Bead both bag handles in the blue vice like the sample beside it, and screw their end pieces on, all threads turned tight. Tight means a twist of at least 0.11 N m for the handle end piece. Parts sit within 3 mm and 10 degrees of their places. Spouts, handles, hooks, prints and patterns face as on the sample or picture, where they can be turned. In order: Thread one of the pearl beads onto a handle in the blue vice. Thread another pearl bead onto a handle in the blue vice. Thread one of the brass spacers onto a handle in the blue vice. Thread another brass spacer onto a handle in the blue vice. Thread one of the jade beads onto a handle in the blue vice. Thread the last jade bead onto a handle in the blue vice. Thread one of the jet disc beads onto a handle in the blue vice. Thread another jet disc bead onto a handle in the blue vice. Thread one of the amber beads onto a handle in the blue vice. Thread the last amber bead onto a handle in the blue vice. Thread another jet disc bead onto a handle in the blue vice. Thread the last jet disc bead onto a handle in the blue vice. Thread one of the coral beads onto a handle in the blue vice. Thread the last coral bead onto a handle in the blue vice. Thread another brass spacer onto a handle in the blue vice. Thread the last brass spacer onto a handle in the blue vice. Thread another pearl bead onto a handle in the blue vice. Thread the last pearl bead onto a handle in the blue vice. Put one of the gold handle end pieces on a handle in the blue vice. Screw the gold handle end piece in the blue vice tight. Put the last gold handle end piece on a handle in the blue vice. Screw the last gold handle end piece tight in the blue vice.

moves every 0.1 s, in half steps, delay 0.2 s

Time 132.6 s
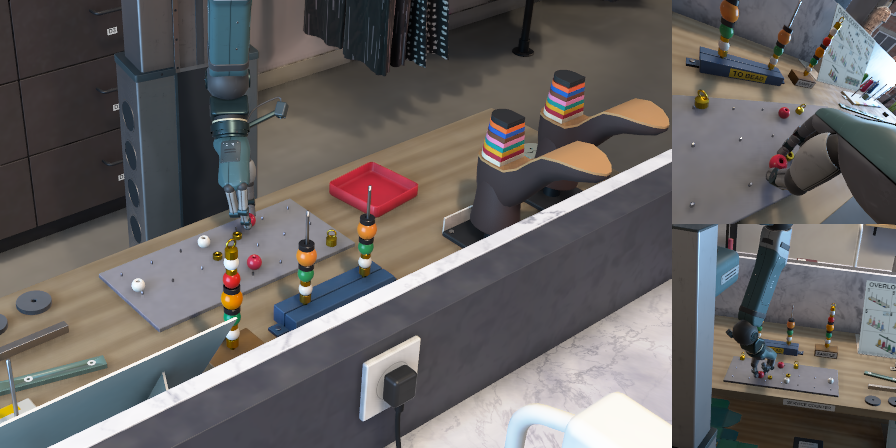C533 R468755652520598498489500401008t516531624i516565625m506544571e462619654

R549416459502488500500
R557416454502486500500i502488497m500500497
R563418450500486500500
R565424448500486500500m500500497
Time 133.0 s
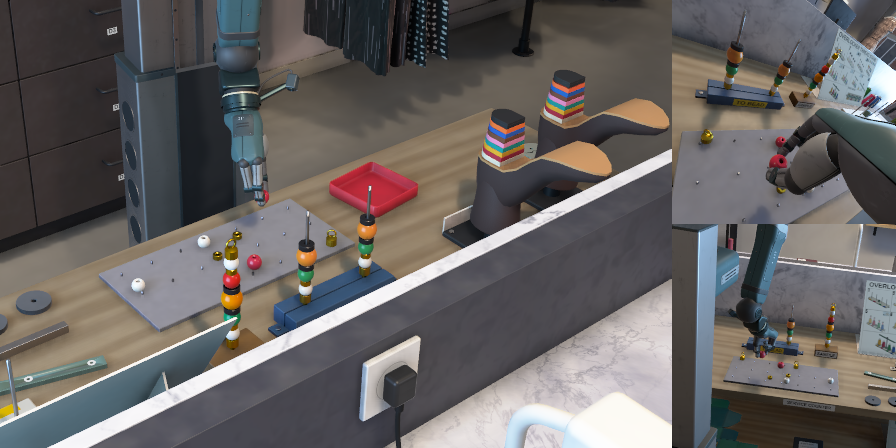C533 R477738645520598500497500400008t516531624i515565625m506544567e469598656

R568428446500488500500
R572432444500488498500
R574436442500488500500m500501498
R576444440500488500500
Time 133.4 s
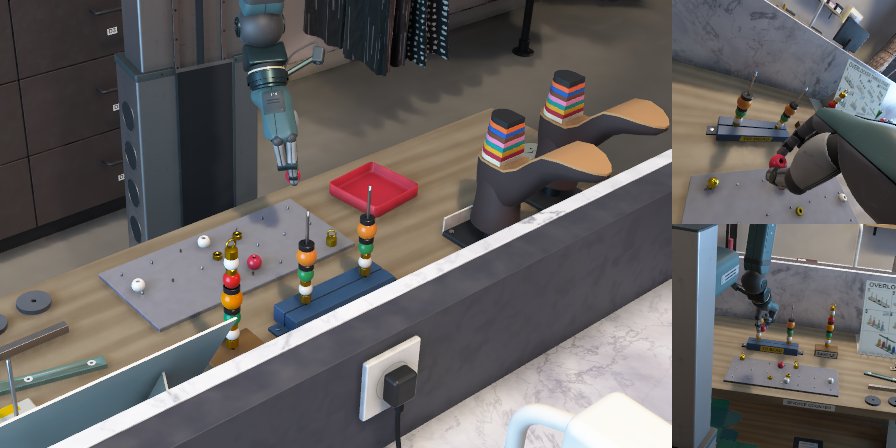C533 R490722633520598502507500400008t516531624i516565625m506544564e475581663

R578452438500490500500
R576466440500490498500
R570480444500492500500
R551494459500494500500
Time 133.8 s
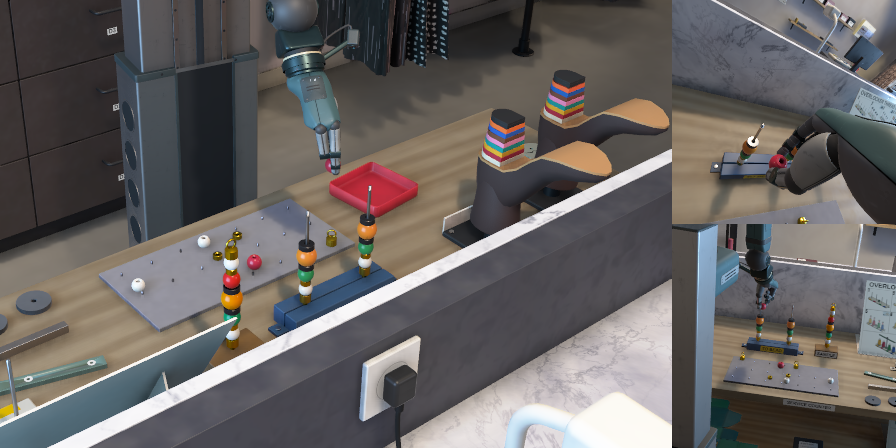C533 R507710621519598503515500401009t516531624i516565625m506545562e480574668

R531502475
R514502488498498498500
hold
hold
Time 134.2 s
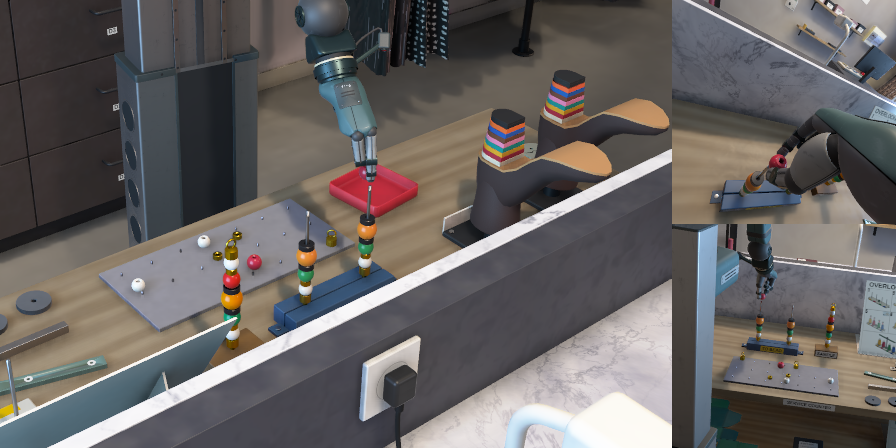C533 R516709613519598504519501402009t516531624i516565625m506545562e482577668

R500500500500500500500
hold
R500502500
R500506502
R500512502
R500516500
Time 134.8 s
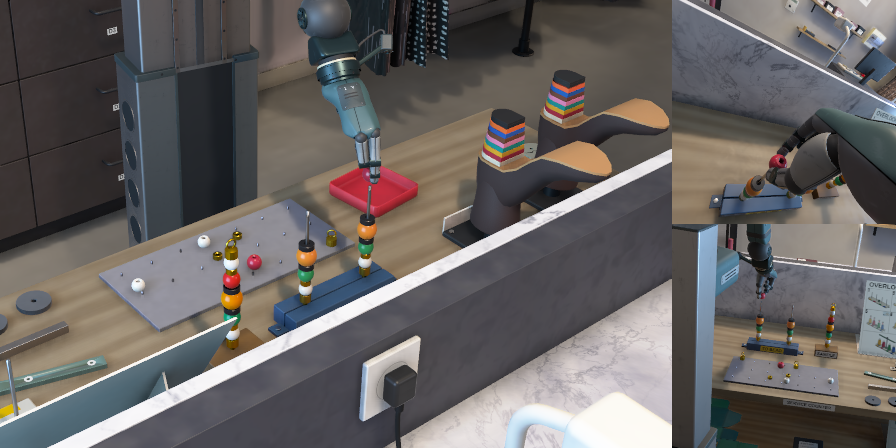C533 R516710613519598504519500402009t516531624i516565625m506545562e483577668

R500520500
R500526500
R498536500
R500546500
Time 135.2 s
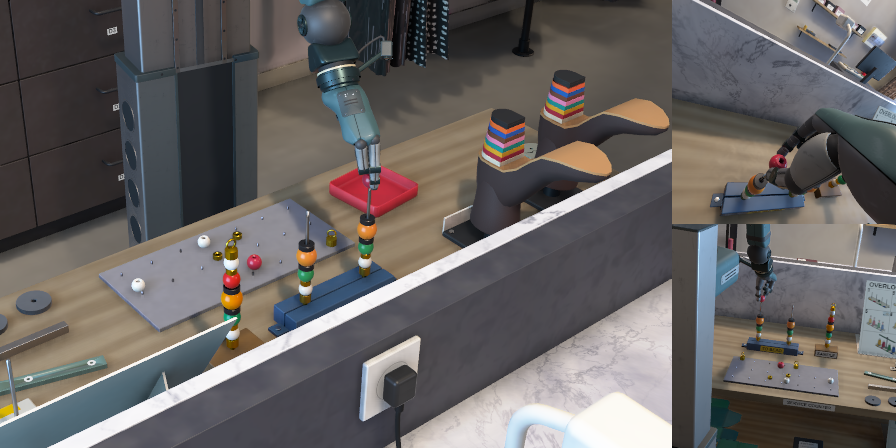C533 R516713613520598504519500402009t516531624i516565625m506545562e483581667

R500554500
R500544500
R498528500t502509498i501491498
R498514500t500503499i500497499
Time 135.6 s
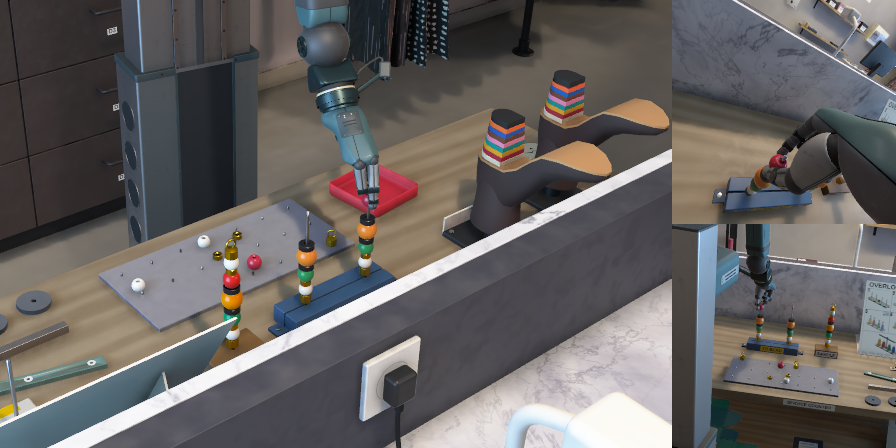C533 R516724613519598504519500402009t516531624i516565625m506545562e485590664

R498506500t500499500i500501500
R500502500t500497500i500503500
Rt500495500i501505500
Rt500492500i500507500m500499505
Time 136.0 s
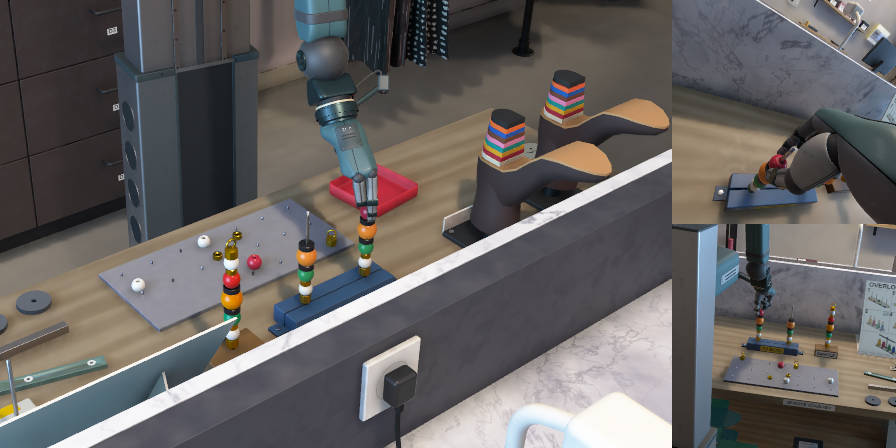C533 R516726613520598504519500402010t516530624i516566625m506545562e485592664

Ri499503500m500499506
Rt499497500i499501500m500500506
R494500500m500500506
R482500498500504500500m500500506
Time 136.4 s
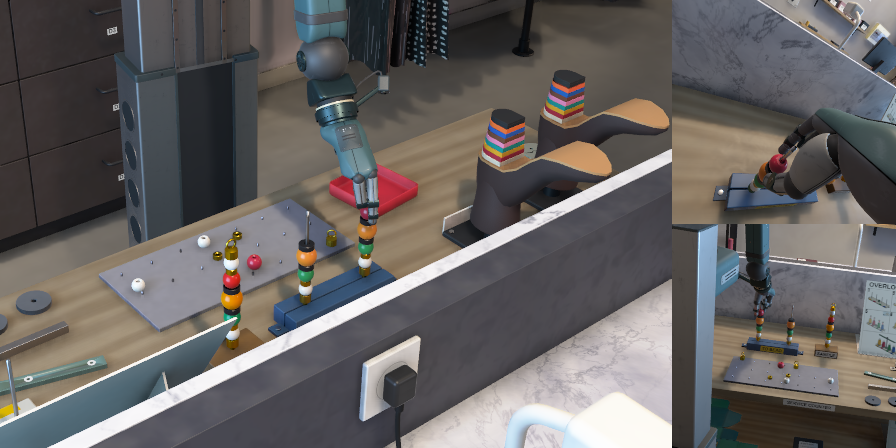C533 R516726613520598504519500402021t516522624i515572625m506544567e485592664

R466504499500508498500
R450510505500516494500
R434522516498524488500
R417536530495536480500
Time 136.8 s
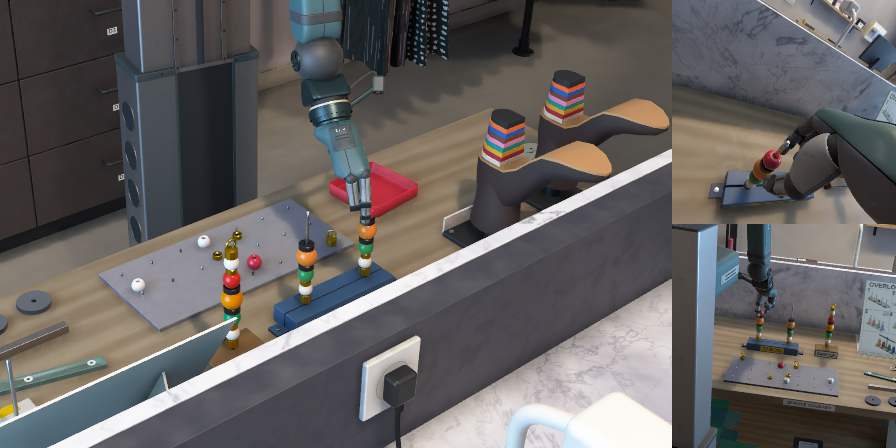C533 R511727613521598503515500401021t515522624i515572625m506544574e481592662

R407548541493546472500
R405552545493550466500
R405552547491552462500
R405554547489552462500
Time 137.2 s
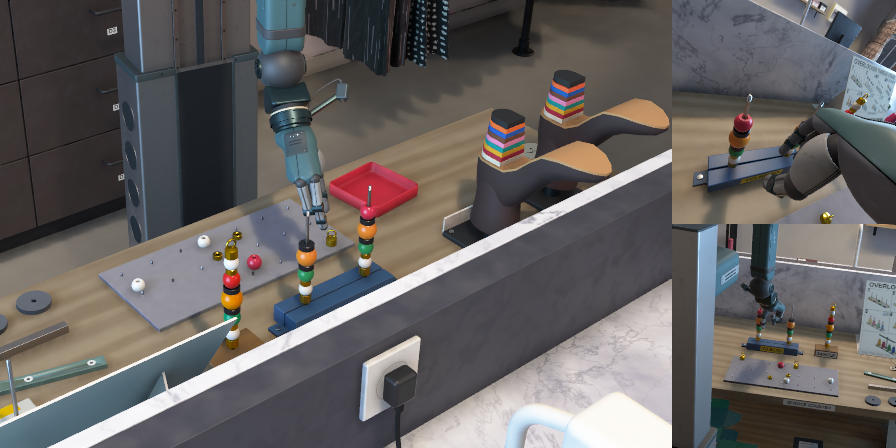C533 R495735619537593492487497401021t515522624i515572625m506544574e473602657

R409552548489548466500
R417546542489540472500
R431536532491532480500
R451526521494522488500
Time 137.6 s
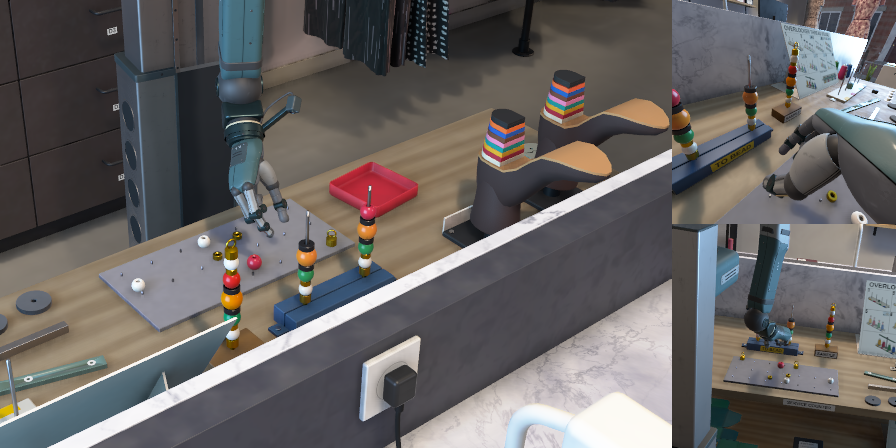C533 R476745628553579469452498413021t515522624i515572625m506544574e461622655

R472514511498512494500
R488506504
hold
hold
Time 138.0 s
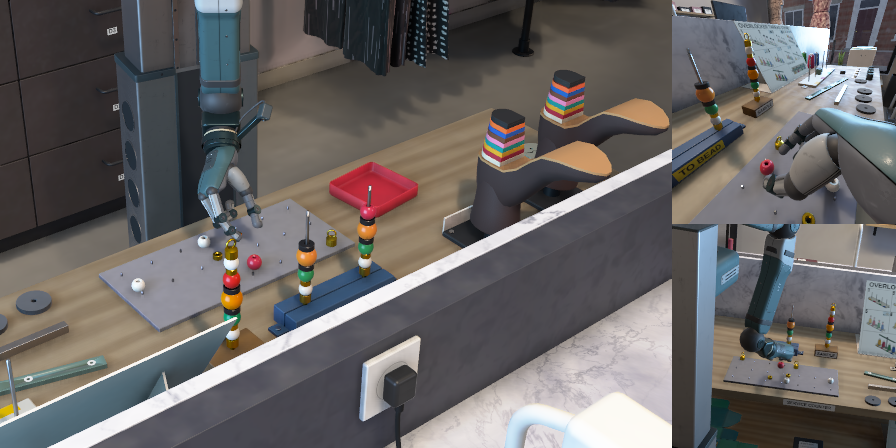C533 R467750632555573459440500420021t515522624i515572625m506544574e456628655

R504506490
R511516478500498500500
R517530466500496500500
R519540463500496500500t500505500i500495500
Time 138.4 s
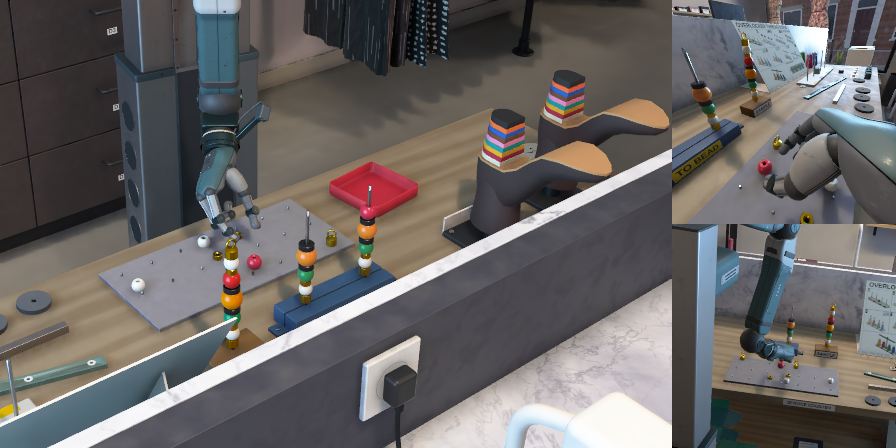C533 R468751630555573459440500420021t515522624i515572625m506544574e457629655

R515540472
R506530486500498500500t500505500i500495500
R500516496t500505500i500495500
Rt500504500i500495500
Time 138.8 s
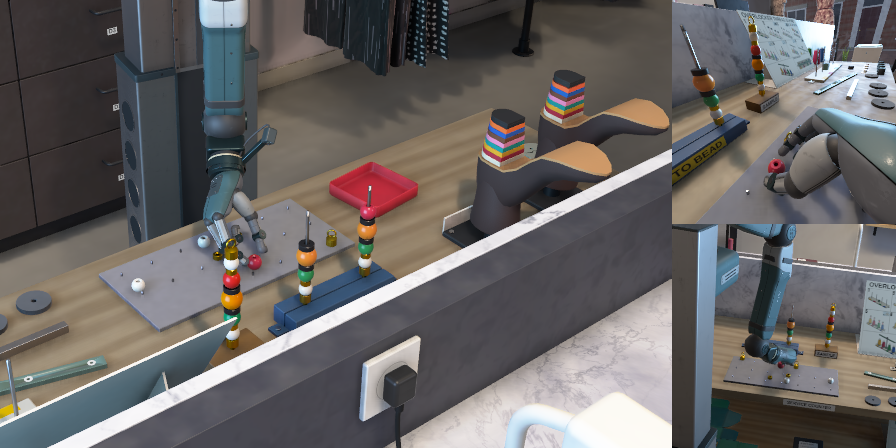C533 R472758624556573460442500418015t515526624i515568625m506544574e458636657

Rt500502500i500495500
Rt500504499i500496499
R500498500t500509497i501491497m500500497
R500490500t501514496i502488496
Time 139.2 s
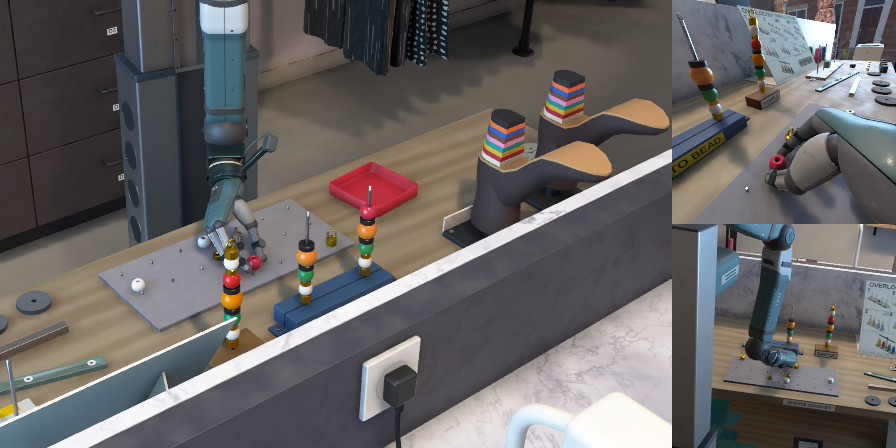C533 R471760624556573461442500418011t515528625i515564626m506544574e458636657

R500476498t501513496m500500497
R504454494t501514496i502488496m500500497
R510434486500498500500m500500497
R519418477500496500500m500500497
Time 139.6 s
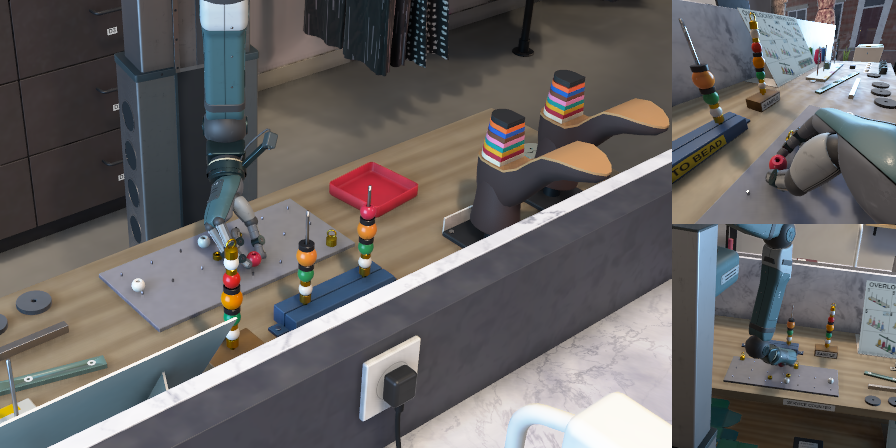C533 R471756624556573461442500418009t515530624i516563625m507544571e458631656

R525412467500494500500
R529410461500494500500m500500497
R531412457500494500500
R533414453500494500500m500500497
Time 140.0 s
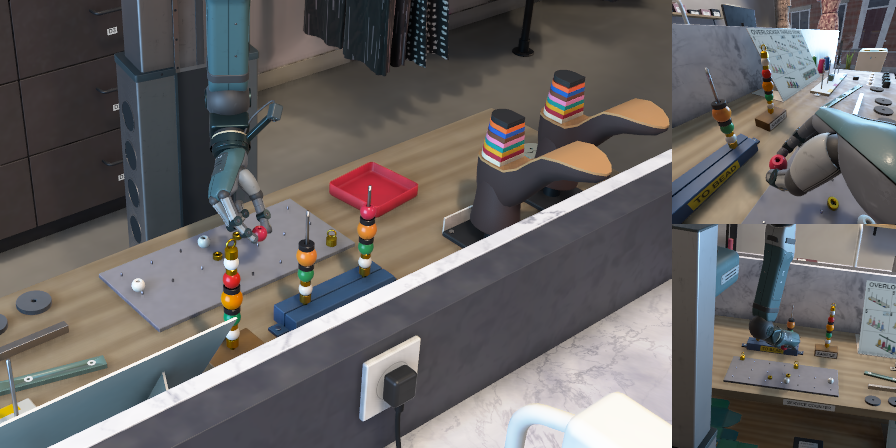C533 R475739618557573462445500417009t515530624i516563625m507544567e461612654

R537418449500494500500
R542422443500494500500m500501498
R544428441500494500500
R542442441500494500500
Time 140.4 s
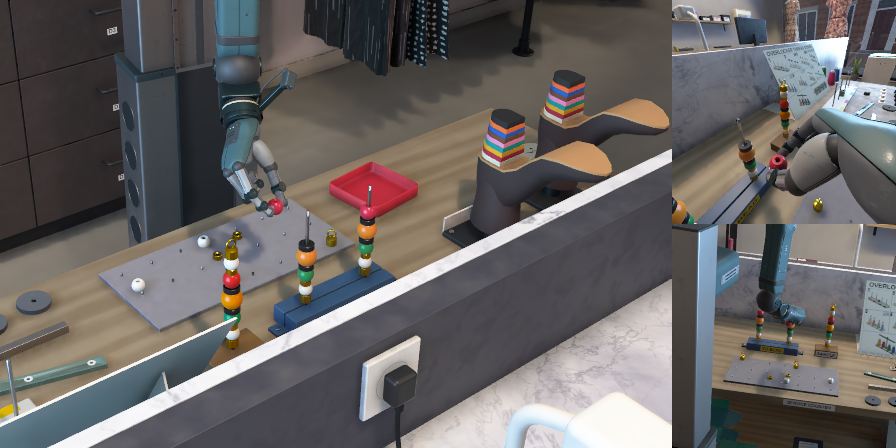C533 R482723609558573464448500415009t515530624i516563625m507544564e464598655

R538460445500494500500
R531480459
R521494473
R508500488
